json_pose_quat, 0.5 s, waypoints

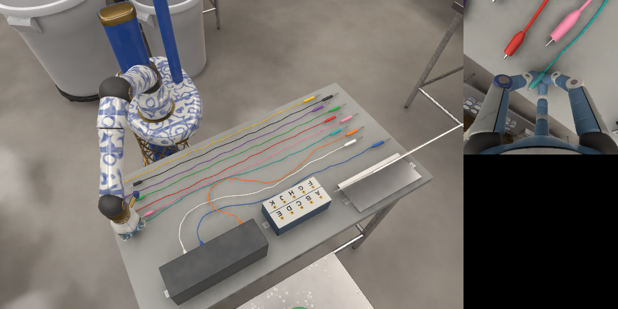R 510 -272 894, -11 -1 -99, 96 26 -11, 5, tips 0 -13 145, 6 7 143, -5 7 143. Base. Camera 1084 -131 2007, -51 24 -83, 47 88 -4
{"arm": {"position": [0.510, -0.272, 0.894], "rotation": [0.038, -0.609, -0.792, 0.037], "gripper": 0.005, "thumb": [0.000, -0.013, 0.145], "index": [0.006, 0.007, 0.143], "middle": [-0.005, 0.007, 0.143]}, "base": [0.000, 0.000, 0.000]}

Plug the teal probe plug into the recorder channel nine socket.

{"arm": {"position": [0.519, -0.263, 0.922], "rotation": [0.027, -0.541, -0.840, 0.035], "gripper": 0.012, "thumb": [0.000, 0.010, 0.131], "index": [-0.012, -0.012, 0.126], "middle": [0.010, -0.012, 0.128]}}
